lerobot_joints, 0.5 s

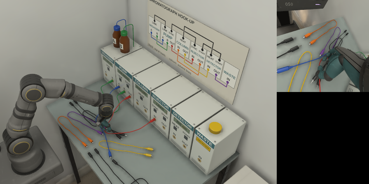R joints 5 21 -12 107 21 58 -131, 431 -85 65, 14 -38 -91, -15 90 -40, 10, tips 15 23 91, 15 55 92, 5 37 62. Torso joints 537. Base. Camera 21 -898 1163, 44 59 -68, 80 -61 -1
{"j1.pos": 5.1, "j2.pos": 20.6, "j3.pos": -12.4, "j4.pos": 107.3, "j5.pos": 21.4, "j6.pos": 57.6, "j7.pos": -130.8, "grip.pos": 12, "thumb_x.pos": 14.6, "thumb_y.pos": 23.4, "thumb_z.pos": 90.7, "index_x.pos": 14.9, "index_y.pos": 55.3, "index_z.pos": 91.8, "middle_x.pos": 5.4, "middle_y.pos": 36.5, "middle_z.pos": 62.2, "t1.pos": 537.0, "forward.pos": 0.0, "left.pos": 0.0, "turn_left.pos": 0.0}

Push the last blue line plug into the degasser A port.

{"j1.pos": 6.7, "j2.pos": 37.0, "j3.pos": -11.7, "j4.pos": 91.5, "j5.pos": 4.3, "j6.pos": 78.8, "j7.pos": -147.8, "grip.pos": 12, "thumb_x.pos": 14.6, "thumb_y.pos": 23.2, "thumb_z.pos": 90.8, "index_x.pos": 14.9, "index_y.pos": 55.5, "index_z.pos": 91.8, "middle_x.pos": 5.4, "middle_y.pos": 36.6, "middle_z.pos": 62.3, "t1.pos": 537.0, "forward.pos": 0.0, "left.pos": 0.1, "turn_left.pos": 0.0}
